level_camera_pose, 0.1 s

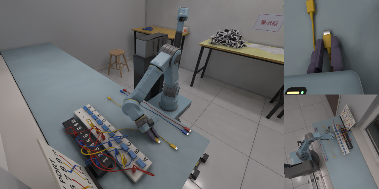R 66 540 364, 58 61 -54, -68 0 -73, 15. Base. Camera 555, 1 60 80, 100 -2 0
R516635341558561446432500427015 B500500500

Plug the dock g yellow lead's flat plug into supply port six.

R516631341558561447433499426000
